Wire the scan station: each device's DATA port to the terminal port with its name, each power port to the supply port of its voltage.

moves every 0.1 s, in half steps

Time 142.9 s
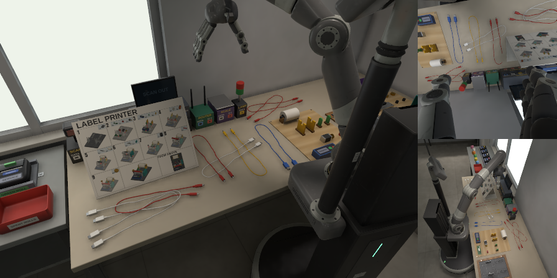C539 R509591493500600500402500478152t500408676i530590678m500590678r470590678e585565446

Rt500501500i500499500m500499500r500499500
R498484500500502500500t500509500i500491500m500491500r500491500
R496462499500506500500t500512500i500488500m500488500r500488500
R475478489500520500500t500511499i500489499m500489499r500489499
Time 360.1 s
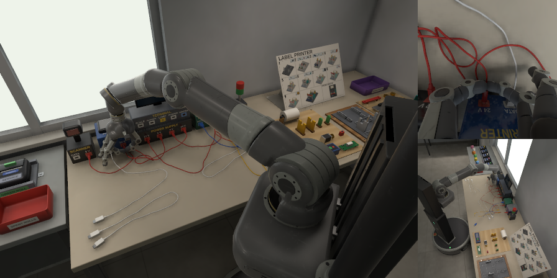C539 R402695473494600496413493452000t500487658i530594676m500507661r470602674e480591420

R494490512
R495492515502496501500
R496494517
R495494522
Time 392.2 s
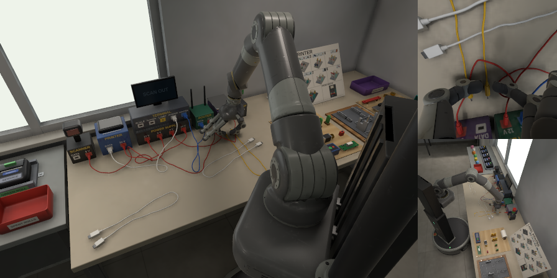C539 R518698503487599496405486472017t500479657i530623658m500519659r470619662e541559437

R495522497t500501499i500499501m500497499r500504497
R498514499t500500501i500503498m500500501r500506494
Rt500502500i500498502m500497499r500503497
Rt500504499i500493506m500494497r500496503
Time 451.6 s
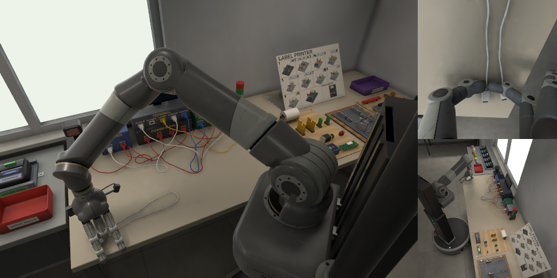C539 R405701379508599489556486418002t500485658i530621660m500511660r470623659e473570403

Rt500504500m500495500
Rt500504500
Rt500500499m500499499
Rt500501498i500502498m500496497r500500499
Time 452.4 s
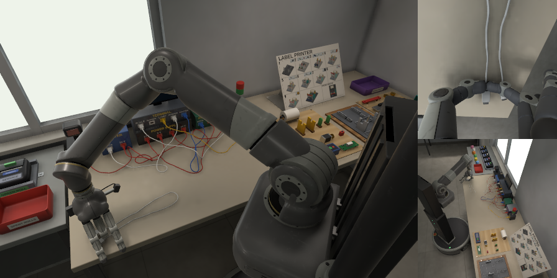C539 R405701379508599489556486418000t500487657i530617663m500507660r470614666e473570403

R501456506500506500500i500492506r500497502
R510442526500516500500t500505498i500492506m500492496r500498501
R526452560498532500500i500493505m500492495r500497502
R536466584498542500500i500494504
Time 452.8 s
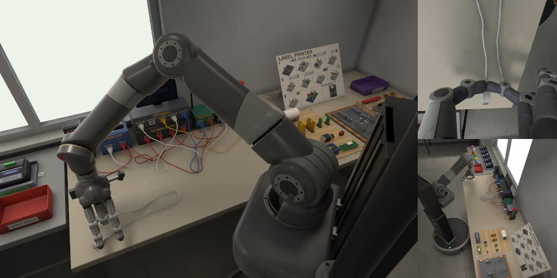C539 R408690388505599487541486410000t500487658i530609669m500507660r470607671e480562406

R539472596498546500500
R539474596498546499500t500505497i500497502m500491495r500502499
R538476594500546498500i500497502
R538476594500546500500
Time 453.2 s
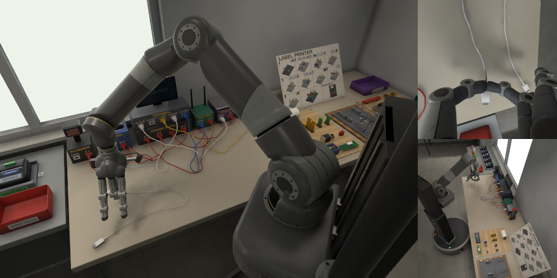C539 R417685409500599485507485401000t500487658i530605672m500507660r470608670e492555413

R538474594500544500500
R541474595500544500500i500500499
R538476594498544500500
R538476594498544499500i500499500
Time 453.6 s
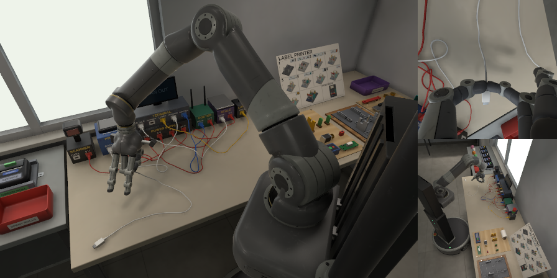C539 R425679430495599485473484405000t500487658i530604672m500507660r470608670e503551418

R539476596500546498500i500495503r500499500
R538476594500546500500i500493503
R538476592500544500500i500495502r500499501
R538476594500544500500i500497501r500495503
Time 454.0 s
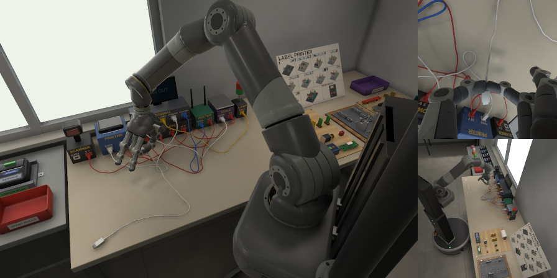C539 R434674451490599487441484421000t500487658i530597675m500507660r470607670e511549421

R536476594500546500500i500497501
R536480592500546500500r500498501
R530486594500546500500r500499501
R520498584500538500500
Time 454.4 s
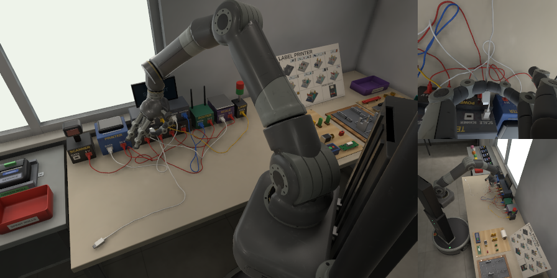C539 R441670472486599491417483446000t500487658i530595676m500507660r470604673e516549424

R505512565500522500500
R492522547502510500500r500504498
R487528540502506500500
R484530537500506500500
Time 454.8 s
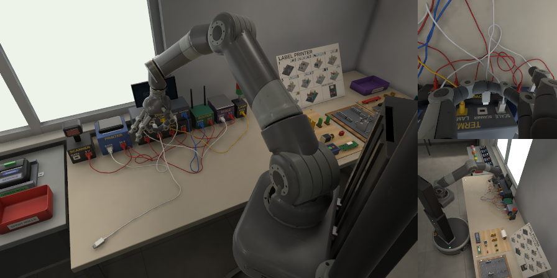C539 R440675482486599492413484454000t500487658i530595676m500507660r470605672e513557429

R482532539500506502500
R486524530502506501500
R495510514
hold
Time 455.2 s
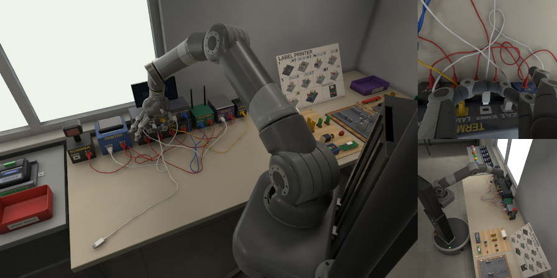C539 R437679487485599493411483457000t500487658i530595676m500507660r470606672e510564431

hold
hold
hold
R499496502
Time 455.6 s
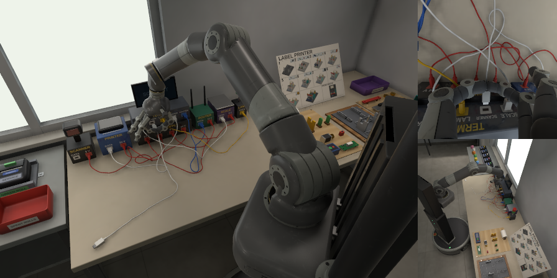C539 R437679487485599493411483457000t500487658i530595676m500507660r470606672e510564431

R497494505
R495494505
R497496505
R497494507500502500500
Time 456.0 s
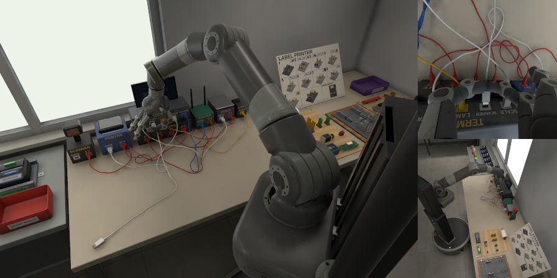C539 R437678489485599493411483457000t500487658i530595676m500507660r470606672e510565431

R497498507
R495502505
R495506505
R495506505
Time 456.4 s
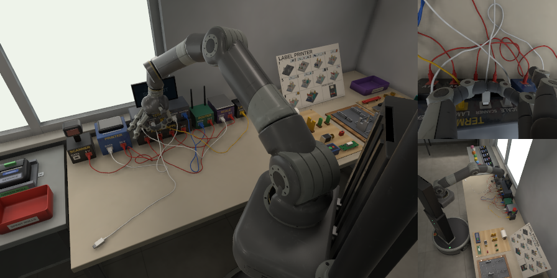C539 R436678490485599493411483457000t500487658i530595676m500507660r470606672e509566432

R497504505
R497500507
R498494509
R497492507
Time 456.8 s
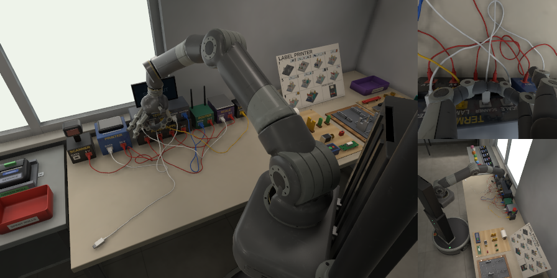C539 R435678491485599493411483457000t500487658i530595676m500507660r470606672e508568432

R497490507500498500500
R497488507
R496490509
R495492514
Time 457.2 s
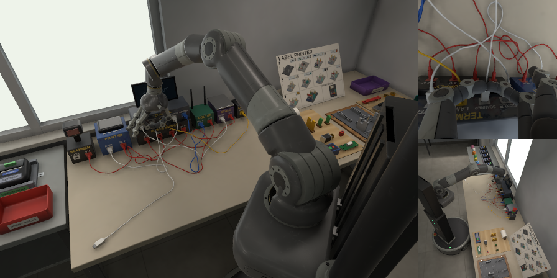C539 R435677491485599492411483457000t500487658i530595676m500507660r470606672e508568432

R495494515
R496496519
R497496521
R495496522
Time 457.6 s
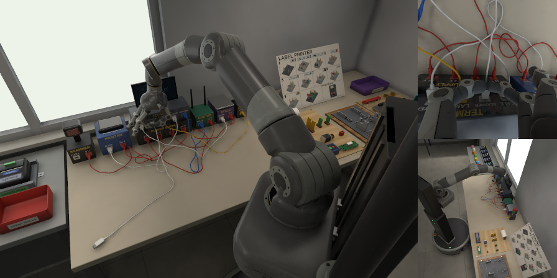C539 R434676493485599492411483457000t500486658i530595676m500507660r470606672e507570433

R493496522
R493496522
R493494522
hold
hold
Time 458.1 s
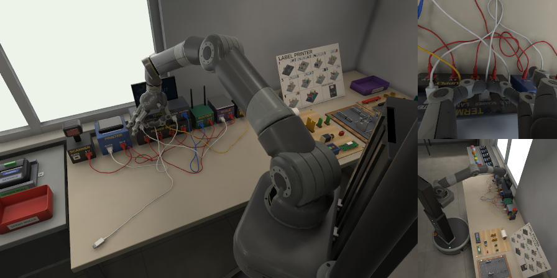C539 R434676494485599492411483457000t500486659i530595676m500508660r470606672e506572433

R498498511
R502500500
R501500498t500504497i500508497m500495496r500510493
R500500498t500499499i500517491m500503499r500514490
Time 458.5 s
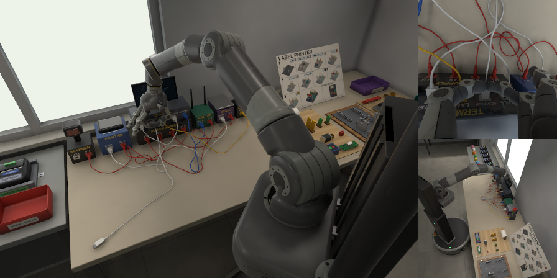C539 R434676493485599493411483457000t500486658i530597675m500508660r470607671e507569433

Rt500495500i500522487m500509500r500511492
Rm500510500
Rt500495500i500514489r500505496
Rt500496499i500509492m500503500r500505496
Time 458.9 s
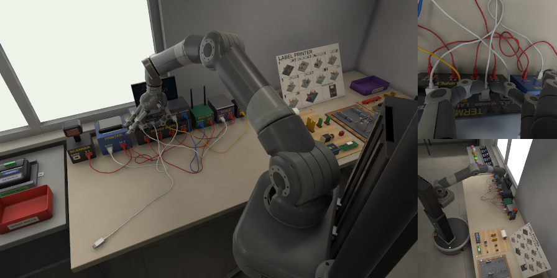C539 R434676493485599493411483457011t500482658i530618662m500516660r470618663e507570433

Rr500505495
R501498498t500494500m500503500r500505496
R510478481500496500500t500492500i500501499m500505500r500505496
R518458461500494500500t500492501r500503497e529444485
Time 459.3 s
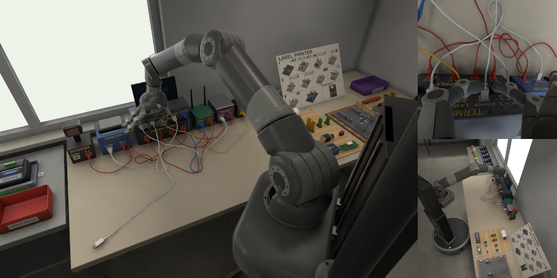C539 R435675492485599492412483456019t500477657i530624657m500519660r470622660e508567432

R521450450500494500500t500497501r500503497
R520458444500492498500t500501500
R514474427501478498500t500502500
R511492407503462497500t500502500
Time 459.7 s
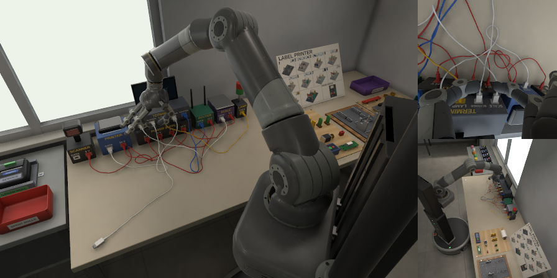C539 R439666478486599493417485447024t500475657i530624657m500522660r470624657e514553426

R508514391505450497500
R504530386505446497500
R502536387505444495500
R502536387505444495500
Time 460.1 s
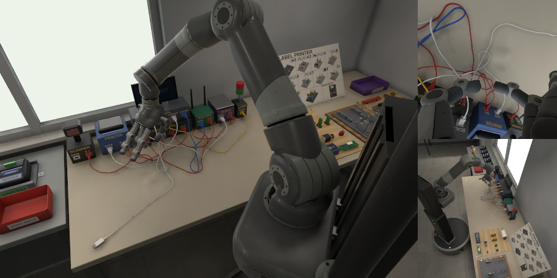C539 R440671454492599493444490418023t500475658i530624657m500522660r470624657e515544419

R502536385507444496500
R502536385507444496500
R502536385505444497500
R504536384505444497500
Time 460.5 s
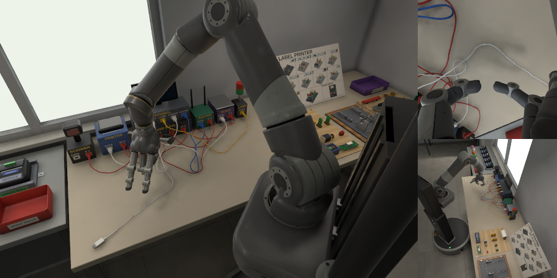C539 R440680428497600496484496401023t500476658i530624657m500522660r470624657e510541413

R505534388505444497500
R503530399505448497500
R502520440504468499500
R500506482
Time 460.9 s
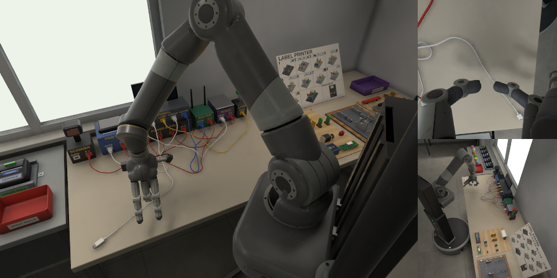C539 R441686408500600500521501402023t500476658i530624657m500522660r470624657e503539406

hold
hold
hold
B508500506
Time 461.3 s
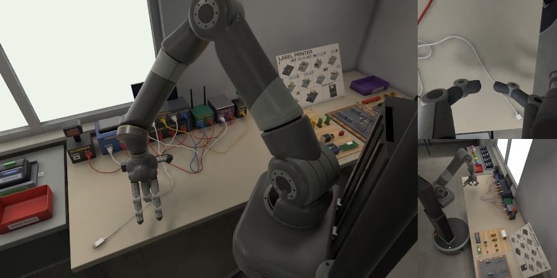C539 R441686408500600500521500402023t500476658i530624657m500522660r470624657e503540406

B523500516
B538501527
R494504499 B548501534
B552502536
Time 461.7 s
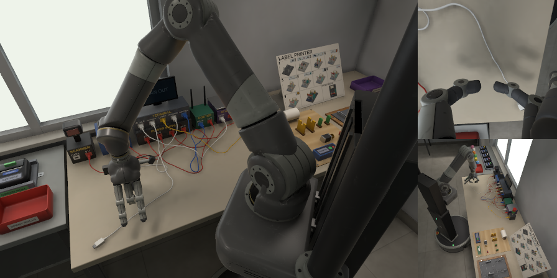C539 R423686405499600500527500404023t500476658i530624657m500522660r470624657e485540408

B551502535
B543501529
B530501519
R504498501500500500500 B514500510
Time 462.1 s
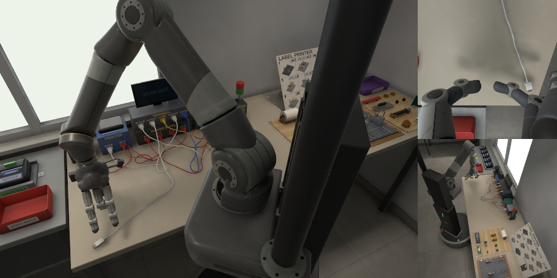C539 R401686400500600500536500407023t500476658i530624657m500522660r470624657e463540408

hold
R504498501
hold
hold
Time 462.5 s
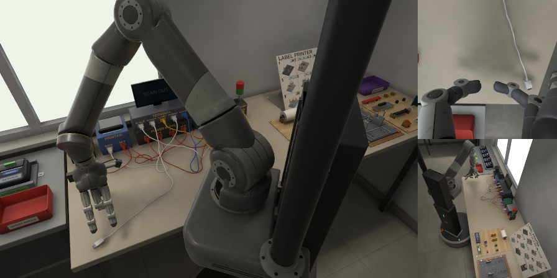C539 R401686400500600500536500407023t500476658i530624657m500522660r470624657e462540408

hold
hold
R503472493498494499500
R505452478498488499500
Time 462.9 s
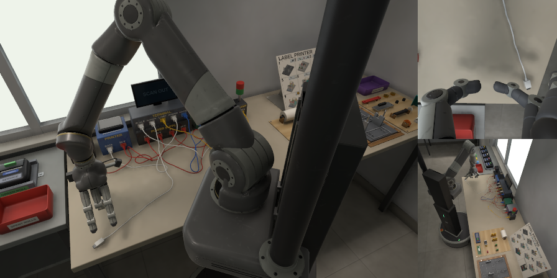C539 R401684399500600499538499407023t500476658i530624657m500522660r470624657e463538408

R516470445495476497500
R526502408490462492500
R529520395488458491500
R526522399488460493500
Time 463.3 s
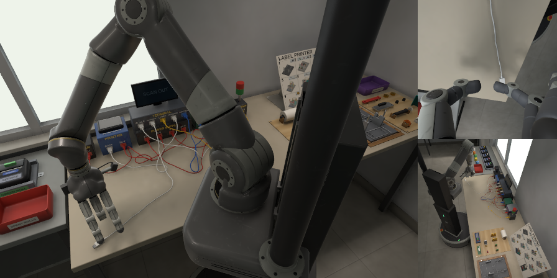C539 R406682382506600494559492420023t500476658i530624657m500522660r470624657e463538407

R519532430490470494500
R510540463495480495500
R504528489498490499500
hold
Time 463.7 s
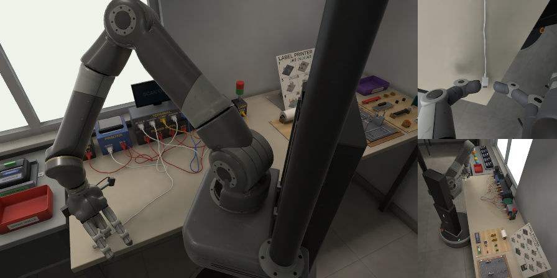C539 R409689372510599491572486432023t500476658i530624657m500522660r470624657e456543407

hold
R500500500
R498504500
R502524501t500501500i500499502m500497499r500499501
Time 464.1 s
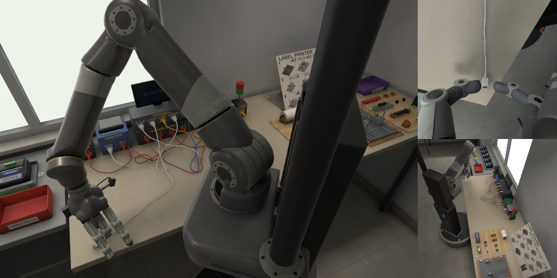C539 R409689372510599491572486432023t500476658i530624657m500522660r470624657e456543407

R507542504t500503500i500501500m500497500r500501500
R505544503t500501500i500500501m500498500r500500501
R504536499500498500500t500503499i500495504m500496499r500496504
R504528499t500500499i500499500m500499500r500499500
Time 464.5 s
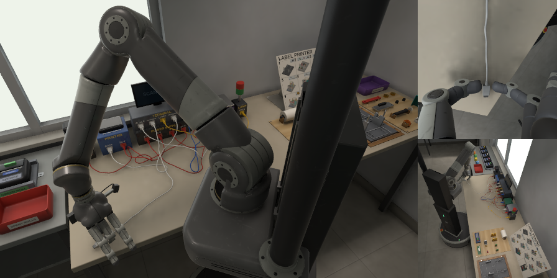C539 R410698372510599491572486432019t500477658i530623658m500519660r470623658e452548407

R504524499500500500500t500502499i500499501m500496499r500498501
R502512500t500500501i500503497m500500501r500502498
Rt500502500i500499501m500497499r500500501
Rt500501501i500502499m500502501r500503498
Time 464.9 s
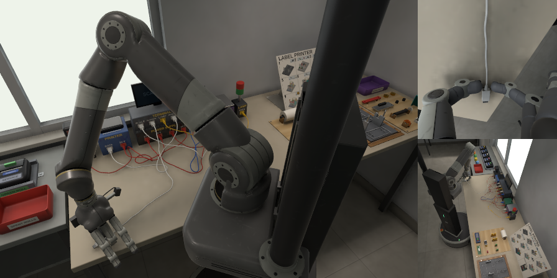C539 R410701372510599491572486432015t500478657i530623658m500517659r470623658e450550407

R500500500t500504501m500497501
Rt500505500m500496501r500501499
Rt500505500
Rt500504500m500495500
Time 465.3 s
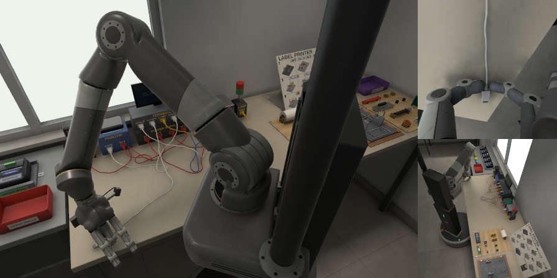C539 R410701372510599491572486432008t500483658i530625657m500514660r470624657e450550407

Rt500504500m500495500
Rt500504500m500495500
Rt500504500m500495500
Rt500504500m500497500
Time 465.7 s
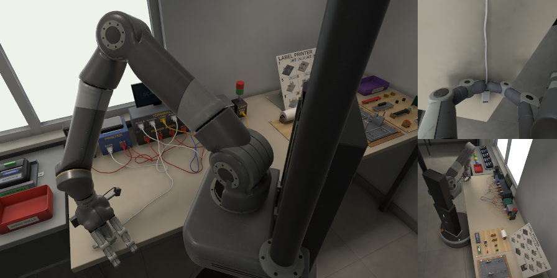C539 R410701372510599491572486432000t500487658i530625657m500509660r470625657e450550407

Rt500500499m500499499
Rt500501498i500498502m500496497r500498502
Rt500502498i500493506m500494496r500494505
Rt500503498r500493506
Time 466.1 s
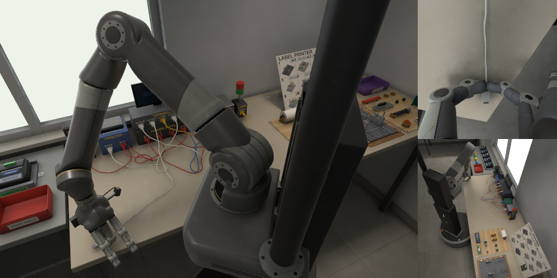C539 R410701372510599491572486432000t500487658i530623659m500508660r470623659e450550407

Rt500504498i500492506m500493496r500492506
R500496502i500492506m500493496r500492506
R496472509500504500500i500492506r500492506
R491448523500512500500t500504498i500492505r500492505
